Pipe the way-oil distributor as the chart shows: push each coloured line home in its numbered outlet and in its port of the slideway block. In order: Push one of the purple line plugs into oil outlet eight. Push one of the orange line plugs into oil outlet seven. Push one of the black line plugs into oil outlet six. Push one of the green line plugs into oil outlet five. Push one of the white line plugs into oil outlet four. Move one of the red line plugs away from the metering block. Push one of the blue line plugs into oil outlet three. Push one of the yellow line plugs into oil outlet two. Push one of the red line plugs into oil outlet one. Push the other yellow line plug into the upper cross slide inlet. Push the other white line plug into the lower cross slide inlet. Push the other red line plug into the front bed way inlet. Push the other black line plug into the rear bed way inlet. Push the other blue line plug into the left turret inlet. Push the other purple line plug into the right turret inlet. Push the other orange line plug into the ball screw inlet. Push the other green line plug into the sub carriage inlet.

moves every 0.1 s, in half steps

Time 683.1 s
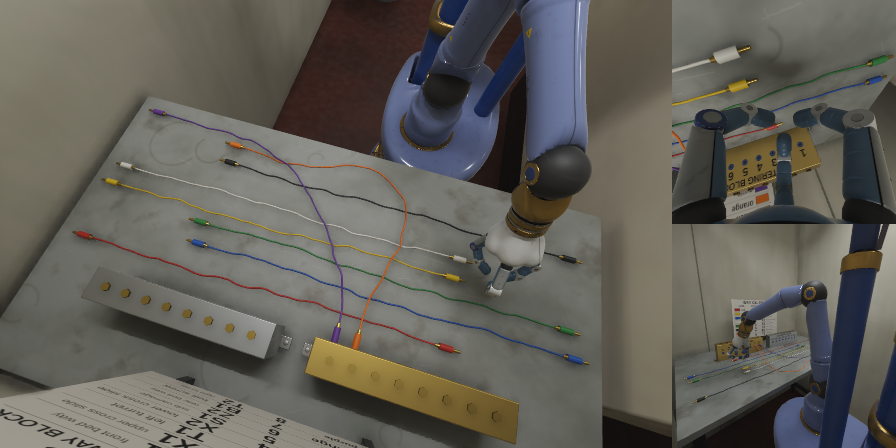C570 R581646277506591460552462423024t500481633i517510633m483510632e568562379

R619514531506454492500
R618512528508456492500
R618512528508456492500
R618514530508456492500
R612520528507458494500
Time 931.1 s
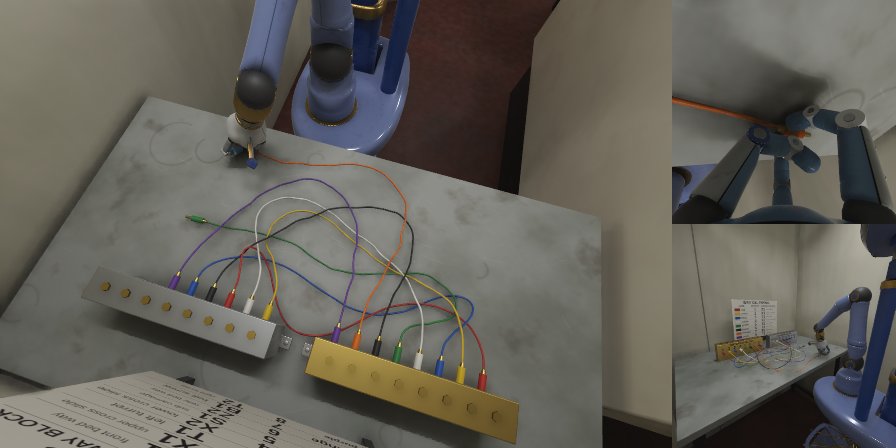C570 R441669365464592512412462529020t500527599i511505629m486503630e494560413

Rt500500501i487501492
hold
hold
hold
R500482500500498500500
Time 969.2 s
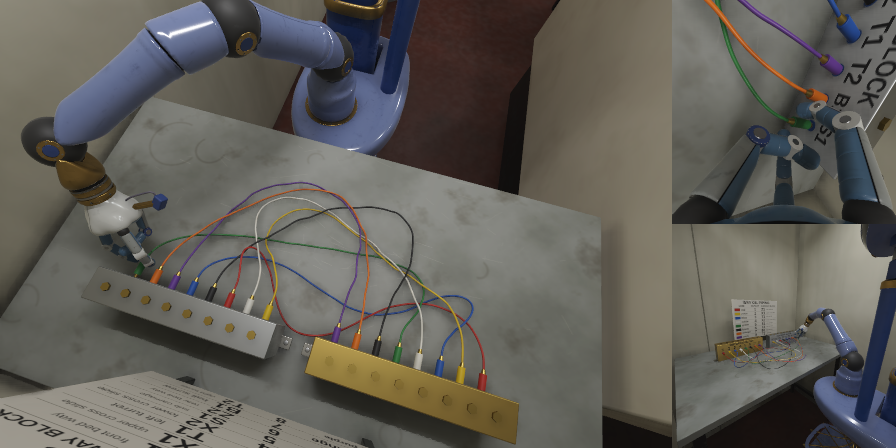C570 R404654290516588454462463415036t500528602i521512647m478512647e458588369

hold
hold
hold
Ri490494499m509495500
Ri485491494m515491494
Ri485491493m516491493
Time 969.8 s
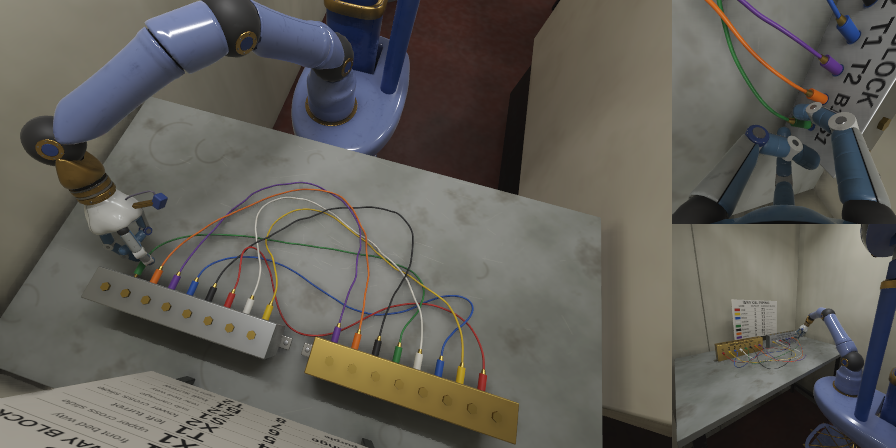C570 R404654290516588454462463415026t500528602i515509646m484509646e458588369

Ri485491492m516491491
Ri487492493m514492493
Ri487493493m514493492
Ri489496494
Rt500500499
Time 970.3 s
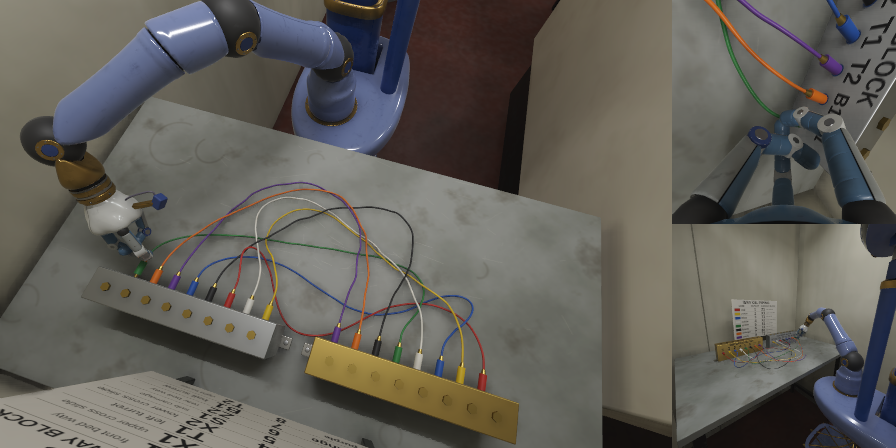C570 R404654290516588454462463415010t500528601i506500641m495500641e458588369

Rt500500498
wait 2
R499500493
R497500486t500500501
R494500482t500500502
R495498481
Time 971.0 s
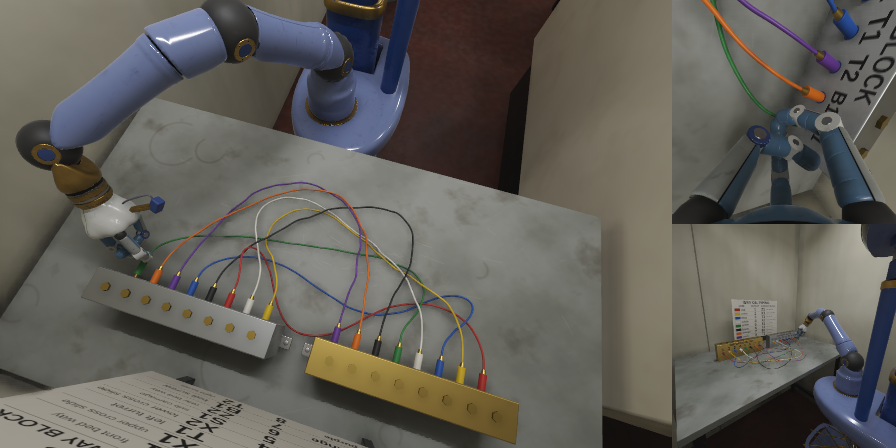C570 R403654288516588455462463415014t500528602i506494639m495494639e456590367

R494500478m511502495
R496500474
R496500474t500500499i490507498m510506498
R496502474t500500498i491509499m509509499
R497502477i488508497m511507497
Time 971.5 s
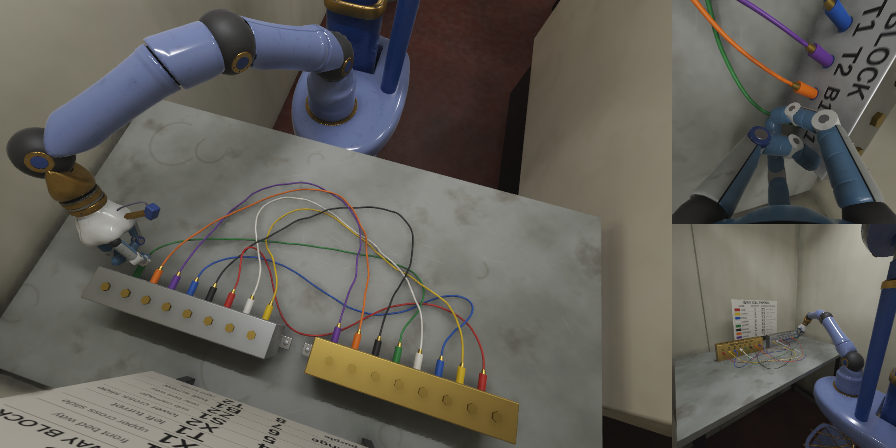C570 R402654285516588456462464415021t500528601i506488637m495488637e454594365

R496502479
R498502480
hold
hold
R502502494t500489518i496514497m503513497
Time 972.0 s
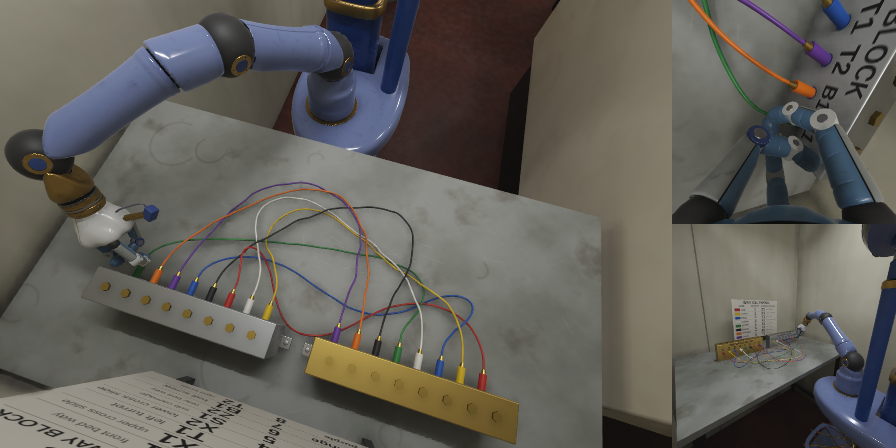C570 R402654285516588455462464415023t500528601i506486636m495486635e454595364

R506502507t500467531i503520496m496519496
R508502516t500464527i509523494m490523495
R507498520t500467515i515524494m485523494
R505488519t500473509i515514497m486514498
R506474518t500476505i514509501m487509501
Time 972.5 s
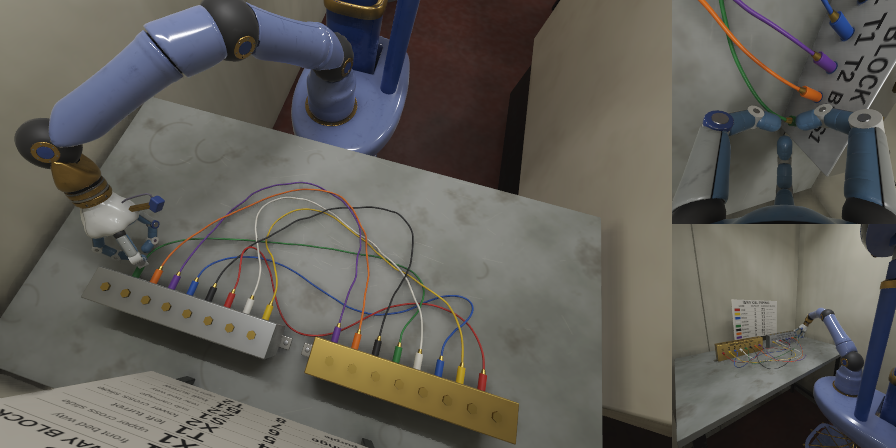C570 R403653288516588454462463415021t500488631i518512629m482511629e457589368

R506464518t500478506i513506509m487507509
R506454522t500482506i510505509m490506509
R509440534
R515428547i503501503
R516426559t500499501
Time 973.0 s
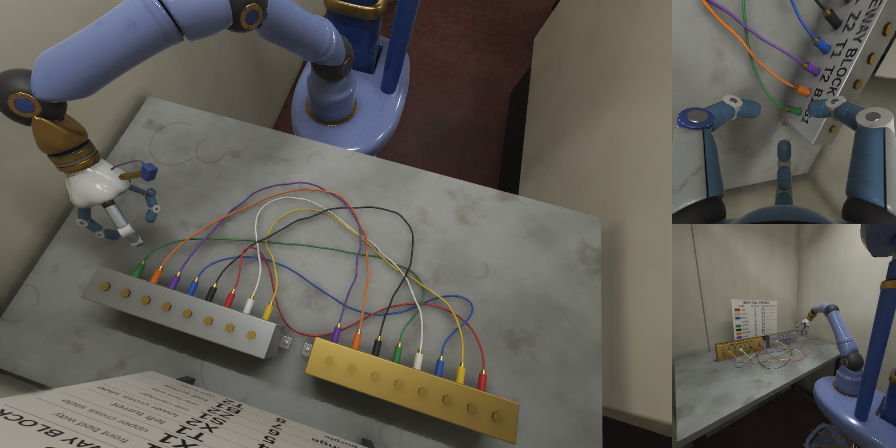C570 R406637298515588454462462416059t500463638i533519639m468519639e461581375

R519432564
R520434567
R519436569
R519440564t500499500
R516446555
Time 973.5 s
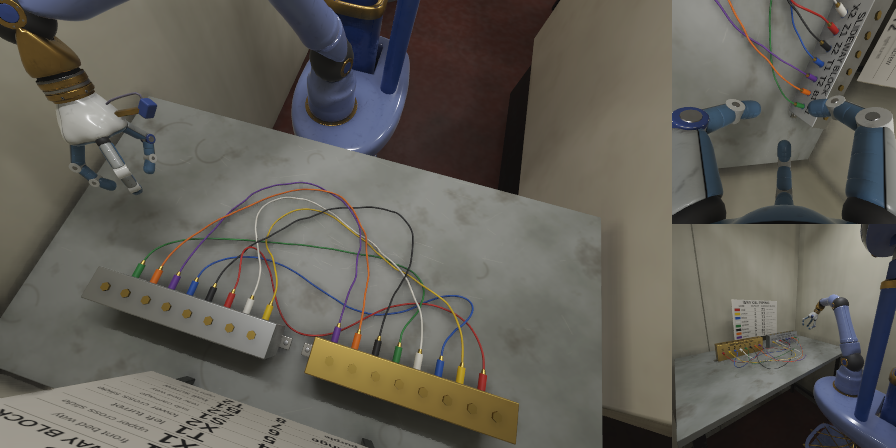C570 R411620316515587454462462416059t500463639i533519639m468519639e470570388

R513458542
R508472532
R504486517
hold
R501500498
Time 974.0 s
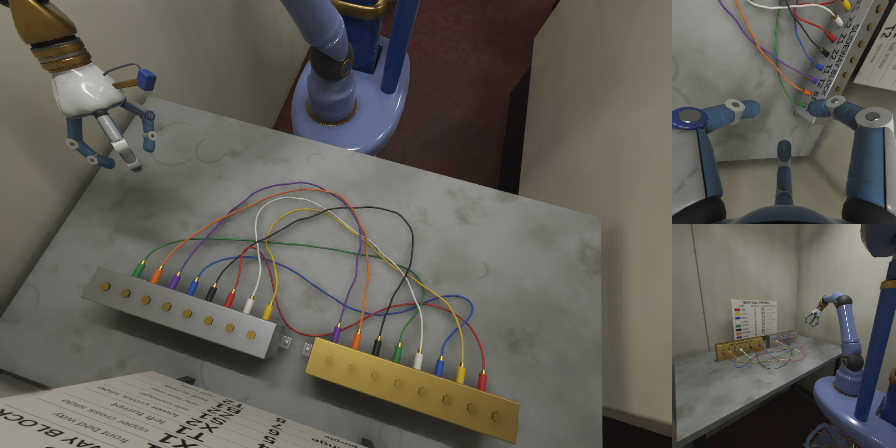C570 R413615321516588454462463415059t500463639i533519639m468519639e473568392

hold
hold
hold
hold
hold
